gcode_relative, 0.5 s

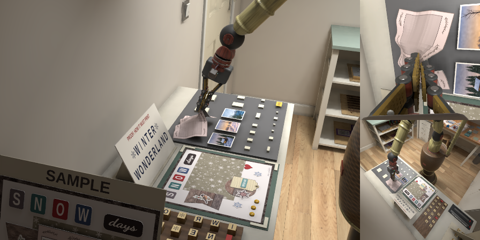R 706 -52 109, 31 0 -95, -95 1 -31, 0. Base. Camera 415 1258 729, 24 -86 -45, -96 -29 4

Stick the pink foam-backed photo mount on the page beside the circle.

G91 G1 X-28.5 Y63.8 Z53.8 A0.0 B0.0 C0.0 S0.1
